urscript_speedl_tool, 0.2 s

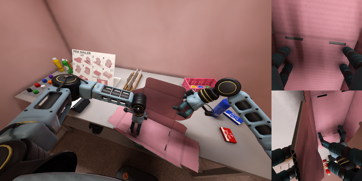R 208 405 268, -57 82 11, -53 -26 -81, 37, tips 18 -27 111, 19 26 110, -19 26 111, -19 -26 111. L 17 554 258, 1 100 0, 38 0 93, 97, tips 19 56 132, 19 -57 131, -19 -57 131, -19 55 131. Base. Head 17 45. Camera 572, 0 71 71, 100 0 0

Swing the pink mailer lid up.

speedl(in_tool([0.000, 0.000, 0.000, 0.00, 0.00, 0.00]), a=5) # right
rq_move(173) # right
set_thumb([0.000, 0.000, 0.000]) # right
set_index([0.000, 0.000, 0.000]) # right
set_middle([0.000, 0.000, 0.000]) # right
set_ring([0.000, 0.000, 0.000]) # right
speedl(in_tool([0.000, 0.000, 0.000, 0.00, 0.00, 0.00]), a=5) # left
rq_move(31) # left
set_thumb([0.000, 0.000, 0.000]) # left
set_index([0.000, 0.000, 0.000]) # left
set_middle([0.000, 0.000, 0.000]) # left
set_ring([0.000, 0.000, 0.000]) # left
set_base([0.000, 0.000, 0.00])
set_head([0.00, 0.00])
